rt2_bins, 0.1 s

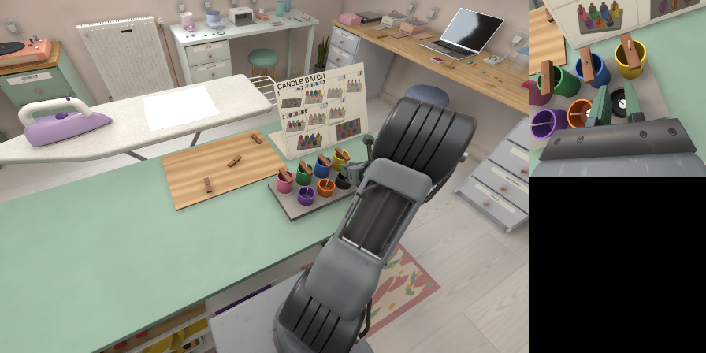R 394 -372 97, 80 -11 -60, -13 -99 0, 22. Base. Head -26 48. Camera 11 132 687, 60 -29 -74, -44 -90 0

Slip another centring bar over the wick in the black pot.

0 135 131 142 129 129 130 159 128 128 128 128 128
